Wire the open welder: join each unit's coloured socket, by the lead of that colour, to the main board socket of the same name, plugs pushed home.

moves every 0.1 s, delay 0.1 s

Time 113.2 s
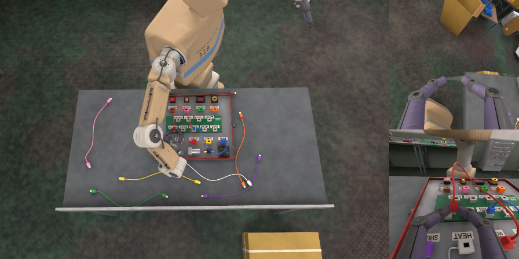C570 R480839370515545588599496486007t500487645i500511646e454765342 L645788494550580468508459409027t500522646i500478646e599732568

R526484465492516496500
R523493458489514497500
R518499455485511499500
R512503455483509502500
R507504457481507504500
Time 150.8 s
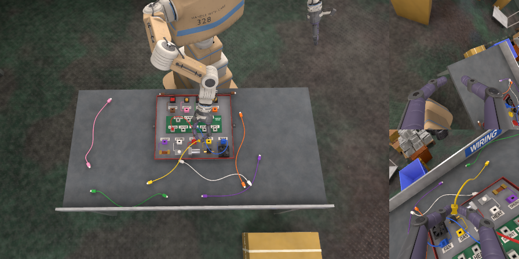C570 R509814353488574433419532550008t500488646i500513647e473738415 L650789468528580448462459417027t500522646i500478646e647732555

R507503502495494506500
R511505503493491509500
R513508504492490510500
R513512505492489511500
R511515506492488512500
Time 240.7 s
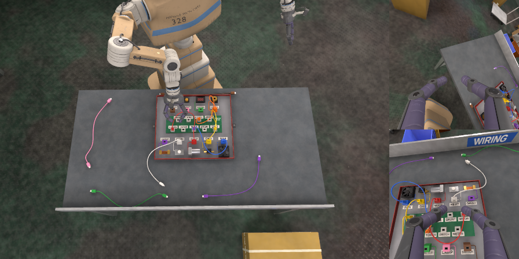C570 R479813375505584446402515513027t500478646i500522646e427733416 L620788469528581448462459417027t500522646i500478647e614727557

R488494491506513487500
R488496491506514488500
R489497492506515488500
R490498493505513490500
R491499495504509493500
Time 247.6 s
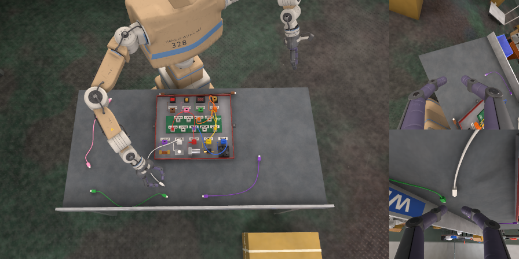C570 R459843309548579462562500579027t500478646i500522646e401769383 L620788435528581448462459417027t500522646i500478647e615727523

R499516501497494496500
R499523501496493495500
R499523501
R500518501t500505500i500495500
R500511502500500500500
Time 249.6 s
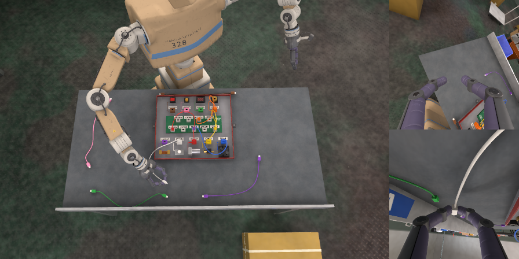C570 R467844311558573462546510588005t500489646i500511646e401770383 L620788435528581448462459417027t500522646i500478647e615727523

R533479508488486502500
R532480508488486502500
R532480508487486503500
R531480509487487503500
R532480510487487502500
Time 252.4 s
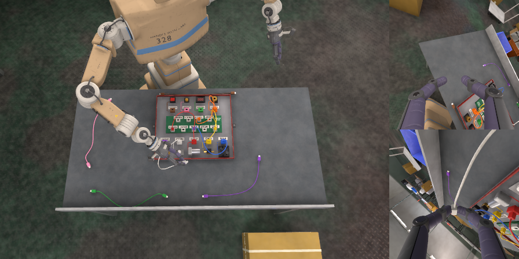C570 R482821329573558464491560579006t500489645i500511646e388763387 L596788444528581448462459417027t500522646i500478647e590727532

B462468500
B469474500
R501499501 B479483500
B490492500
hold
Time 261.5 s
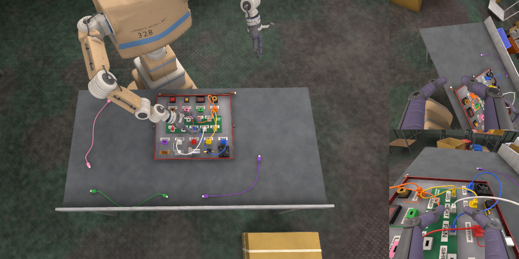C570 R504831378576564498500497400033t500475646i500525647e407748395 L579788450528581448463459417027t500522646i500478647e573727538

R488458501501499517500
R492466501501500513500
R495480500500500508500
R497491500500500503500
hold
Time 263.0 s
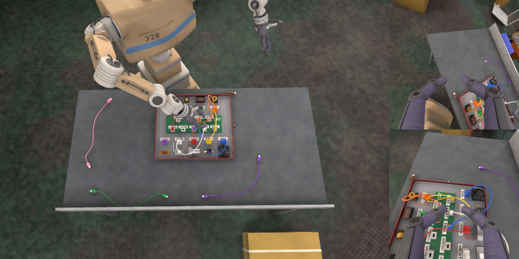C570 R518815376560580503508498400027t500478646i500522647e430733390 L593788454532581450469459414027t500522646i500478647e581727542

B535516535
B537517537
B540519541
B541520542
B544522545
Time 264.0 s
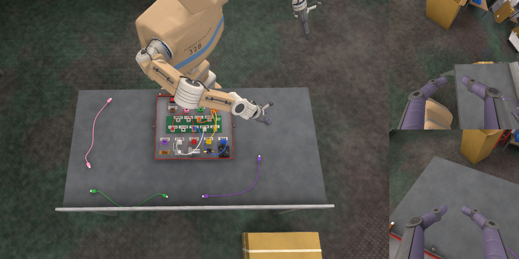C570 R597815383557580521538498408027t500478646i500522647e510733369 L645788480546581462497459409027t500522646i500478647e607727560

B543521544
B541520542
B539519540
B537518538
B535516535
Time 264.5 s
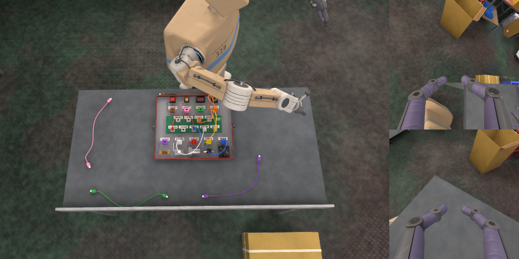C570 R636815396552580530552498415027t500478646i500522647e551733368 L668788499551581470511459409027t500522646i500478647e617727572

B532515532
B527513527
B523511524
B520509520
B516507516
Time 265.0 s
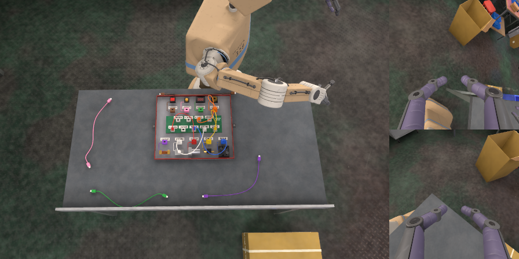C570 R661815408549580535561498421027t500478646i500522647e577733370 L681788514554581476521459411027t500522646i500478647e623727580

B511505511
B506503506
hold
hold
hold
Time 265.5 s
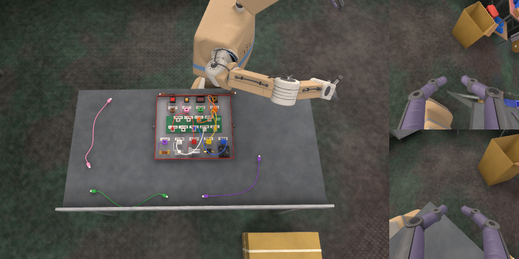C570 R667815411548580537563498423027t500478646i500522647e583733371 L685788518555581477523459412027t500522646i500478647e624727582

hold
hold
hold
hold
R489501490502503503500e495506489
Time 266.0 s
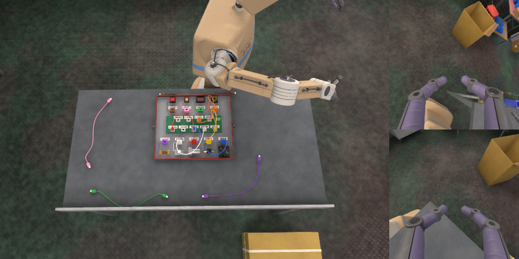C570 R667815411548580537563498423027t500478646i500522647e583733372 L685788518554581477524459412027t500522646i500478647e624727582

R479504479504507506500e488507479
R470507470506510509500e483506474
R466509465507511511500e479509471
R463510462508512512500
R464510463507513512500e475511473
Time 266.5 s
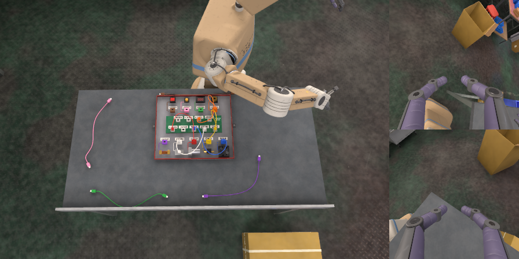C570 R654819397542583537550513414027t500478646i500522647e572736357 L685788518555581477523459412027t500522646i500478647e624727582

R464509463507513512500e474512475
R464510464507513512500e476512479
R465510466507513512500e476513481
R465510467507514511500
R466510468507514511500
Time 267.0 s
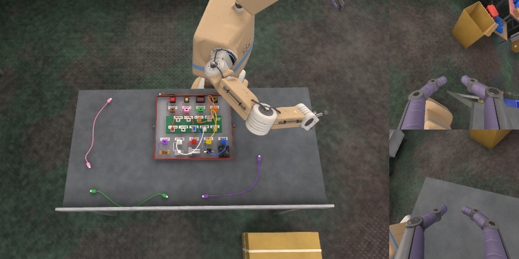C570 R636825378534586539522533408027t500478646i500522647e557743344 L685788518555581477523459412027t500522646i500478647e624727582

R468509470507514511500e479513488
R469509471506515511500e479512489
R470509473506515510500e482511492
R472508476506514510500e485508494
R474508478505514510500e486510494
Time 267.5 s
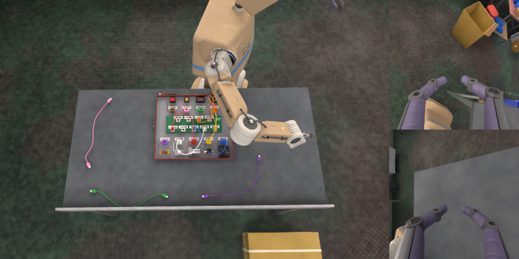C570 R619830362528586542490546412027t500478646i500522647e545748339 L685788518555581477523459412027t500522646i500478647e624727582

R474508479505515511500
R476507481505515511500
R477507483505515510500
R479507484505515510500
R480506486505515511500e497509498
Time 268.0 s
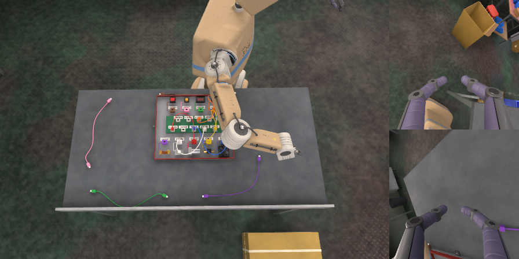C570 R606835351524587543458549424027t500478646i500522647e538752337 L685788517555581477523459412027t500522646i500478647e624727582

R481505487505515511500
R482505488505515511500
R484504490504515510500
R484504491504515511500
R485504492504515511500
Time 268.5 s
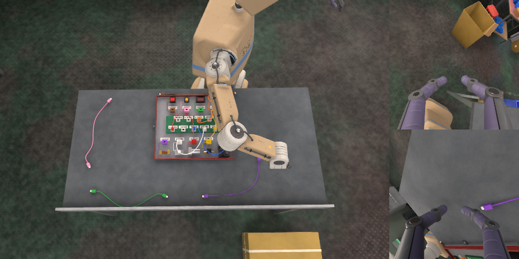C570 R597839345519587545429544445027t500478646i500522647e536755336 L685788517555581477523459412027t500522646i500478647e624727582

R487503493505514511500
R488503493505515511500
R489502494504515511500
R490502495504514511500
R490502496504514511500
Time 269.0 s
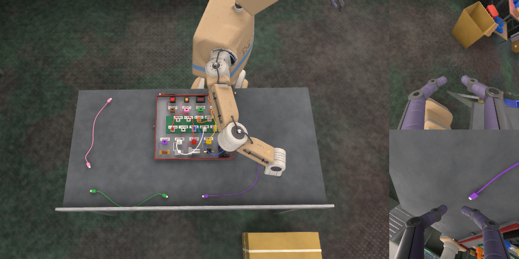C570 R591841341515587548411533468027t500478646i500522647e538757336 L685788517555581477523459412027t500522646i500478647e624727582

R491501496504515511500
R491501497505514511500
R492501497505515511500
R493501498504515511500
R492501498504514511500
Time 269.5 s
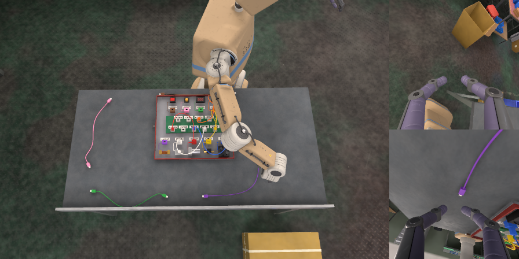C570 R586842338510585552401513499027t500478646i500522647e542759337 L685788517555581477523459412027t500522646i500478647e624727582

R494501498503511509500
R496500499502508507500
R497499500501505504500
hold
hold
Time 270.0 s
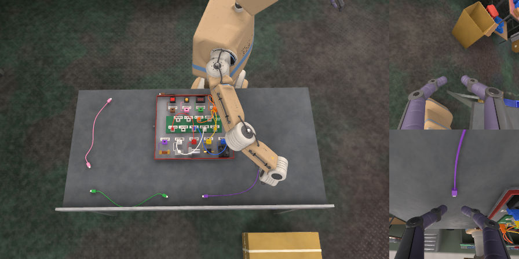C570 R584843337508584554401500515027t500478646i500522647e545760338 L685788517555581477523459412027t500522646i500478647e624727582

hold
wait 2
R500498503
R500498504
hold
hold
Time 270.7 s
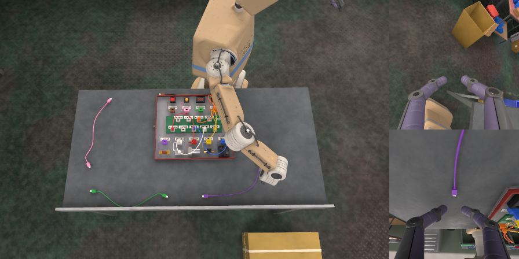C570 R584843337508584554401500515027t500478646i500522647e545760337 L684788517555581477523459412027t500522646i500478647e624727582

hold
R499510502496501501500
R500521502493502501500
R499524502494502501500
R499521501t500506500i500495500
R500514501
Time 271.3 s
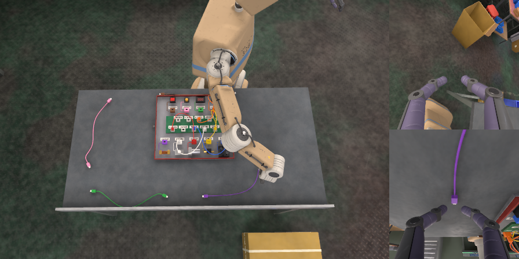C570 R584852338508587548401499517027t500478646i500522647e542764337 L684788517555581477523459412027t500522646i500478647e624727582

R500508501t500506500i500495500
R499503501t500506500i500495500
Rt500506500i500495500
R498500501t500506500i500495500
Rt500507499i500494500
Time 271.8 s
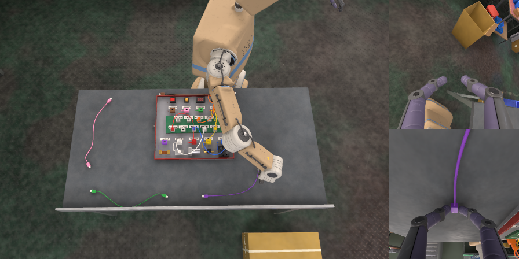C570 R585855337508588548401500517012t500486647i500515647e543765337 L685788518555581477523459412027t500522646i500478647e624727582

Rt500508496i500491496
R497501501t500518491i500476488
Rt500526485i500464477
Rt500528484i500463476
R498498501i500462475
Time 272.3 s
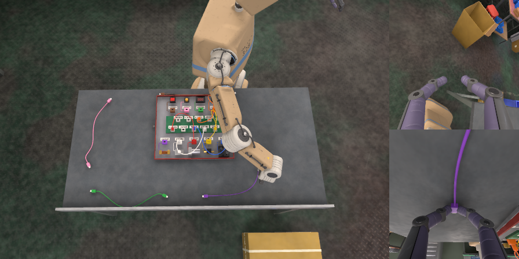C570 R585855337508588548401500517007t500489646i500512646e543765337 L685788518555581477524459412027t500522646i500478647e624727582

R500487498498500500500i500463476
R503473494496499498500t500525487i500465479
R510464486492497497500t500519491i500473486e500476500
R516462478487495496500t500513495i500481492e506474502
R520463472484495495500t500515493i500477489
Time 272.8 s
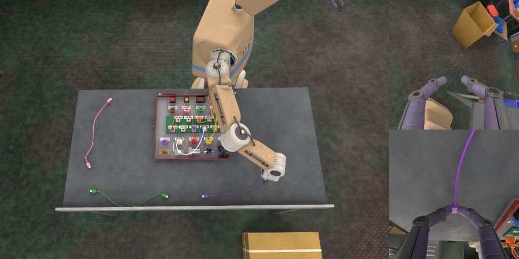C570 R589843331510592537401506513008t500488646i500513646e541757337 L684788517554581477524459412027t500522646i500478647e624727582

R521465471483495494500t500519491i500473486
R521467471482494494500t500522489i500470483
R520468472482494494500t500524487i500467480
R520468472482495494500t500526485i500463477
R520468473482495494500t500527484i500462475
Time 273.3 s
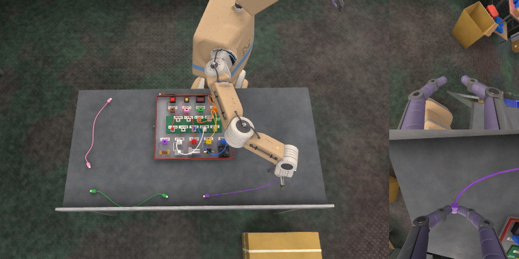C570 R601825314519598508402519499007t500489646i500513646e543747338 L685788517555581477523459412027t500522646i500478647e624727582

R520469474483495495500
R520470475483495495500t500524487i500465478
R517473478485495496500t500521489i500468481
R512480485489496497500t500522488i500466480
R506489492494498498500t500517492i500473486
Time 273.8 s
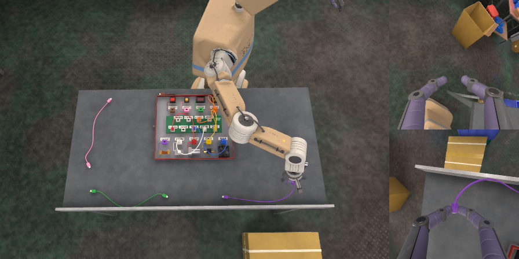C570 R611812301527595484404525484007t500489646i500513646e546741340 L685788517555581477523459412027t500522646i500478647e624727582

R502495498t500512495i500480491
R500498501499500499500
hold
hold
hold
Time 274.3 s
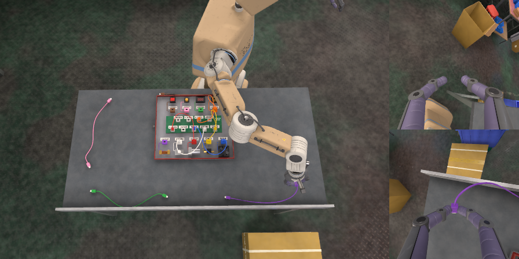C570 R612811300529594482405526483008t500488646i500513647e545741340 L684788517555581477523459412027t500522646i500478647e624727582

hold
B498500495
B493499487
B487498477
B482497468
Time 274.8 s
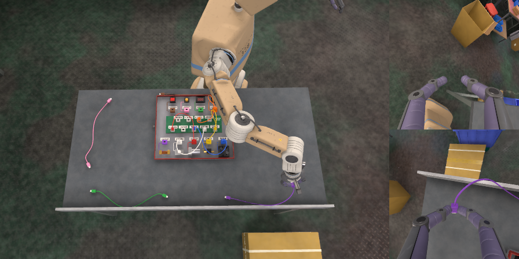C570 R603811298528594481404525486008t500488646i500513647e537741341 L684788513554581475520459411027t500522646i500478647e625727580

B478496459
R498499501 B473496451
B469496443
B465495436
B462495430
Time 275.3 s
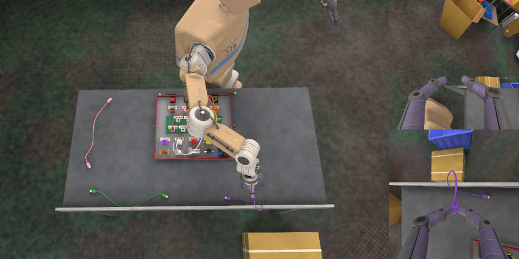C570 R552811295524594476403525505008t500488646i500513647e496741349 L673788489548581466503459409027t500522646i500478647e629727566

B460495426
B457495421
B456495419
B456495419
B456494419
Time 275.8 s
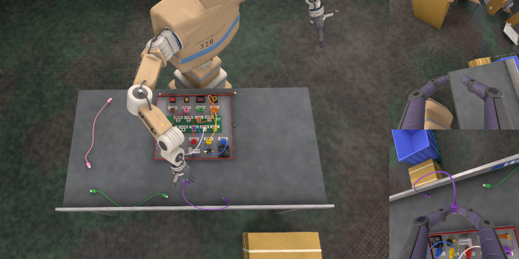C570 R477811308516594470409526533008t500488646i500513647e440741376 L649788459536581453476460412027t500522646i500478647e630727545

B456494420
B456495420
B458495423
B461495428
B464496434
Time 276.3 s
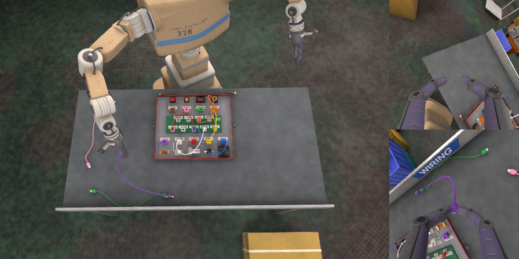C570 R410811341507594467422526557008t500488646i500513647e394741417 L618788437521581445452459422027t500522646i500478647e624727525

B467496440
B471496447
B476496456
B481497465
B486498473
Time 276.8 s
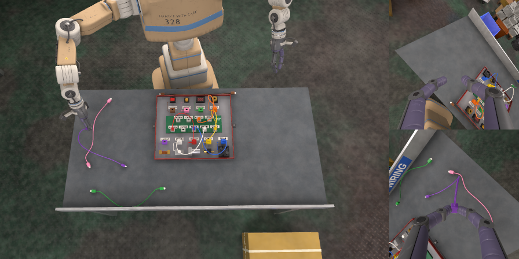C570 R373811372501594466434526571008t500488646i500513647e372741449 L596788428511581442438460432027t500522646i500478647e618727513

B491499483
B496499492
hold
hold
hold
